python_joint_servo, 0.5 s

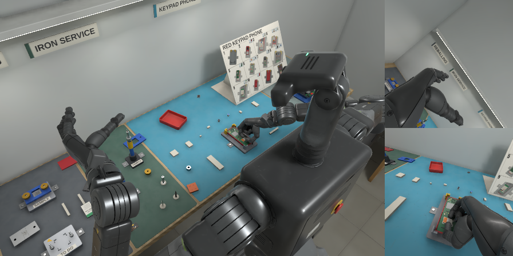R joints 5 74 -29 131 41 -43 69, 361 -237 825, -2 43 -90, 100 -5 -4, 3, tips 17 33 106, 18 59 108, 6 43 69, -10 41 61, -21 40 55. L joints 20 55 47 141 68 -74 113, 359 339 1300, 70 -71 7, -72 -70 0, 96, tips 15 12 123, 21 -106 124, 4 -106 125, -13 -107 122, -28 -104 102. Torso joints 277. Base. Camera -148 469 1743, 54 -45 -71, -63 -78 1
right.servo_j([0.086, 1.292, -0.510, 2.280, 0.712, -0.748, 1.205])
right.gripper.move(0.003)
right.move_thumb(0.017, 0.033, 0.106)
right.move_index(0.018, 0.059, 0.108)
right.move_middle(0.006, 0.043, 0.069)
right.move_ring(-0.010, 0.041, 0.061)
right.move_little(-0.021, 0.040, 0.055)
left.servo_j([0.346, 0.960, 0.823, 2.459, 1.192, -1.290, 1.969])
left.gripper.move(0.096)
left.move_thumb(0.015, 0.012, 0.123)
left.move_index(0.021, -0.106, 0.124)
left.move_middle(0.004, -0.106, 0.125)
left.move_ring(-0.013, -0.107, 0.122)
left.move_little(-0.028, -0.104, 0.102)
torso.move(0.277)
base.move(0.000, 0.000, 0.000)

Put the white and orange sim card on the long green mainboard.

right.servo_j([0.097, 1.283, -0.515, 2.274, 0.719, -0.770, 1.205])
right.gripper.move(0.000)
right.move_thumb(0.017, 0.034, 0.105)
right.move_index(0.018, 0.056, 0.107)
